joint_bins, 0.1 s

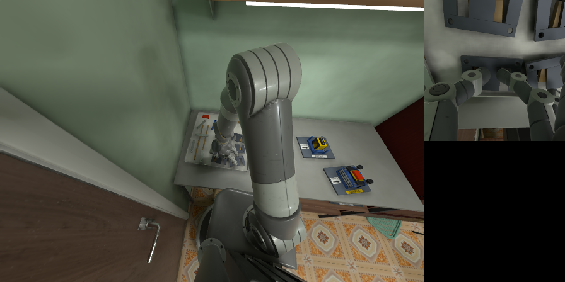R joints -40 31 -8 131 7 22 103, 394 212 44, 0 0 -100, 3 -100 0, 8, tips 0 -18 177, 30 102 174, 0 13 179, -30 100 175. Torso joints 830. Base. Camera 7 174 835, 52 13 -85, 24 -97 0

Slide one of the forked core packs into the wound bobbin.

127 128 128 128 128 128 128 0 128 128 128 128 129 128 128 128 128 128 127 128 128 128 128 128
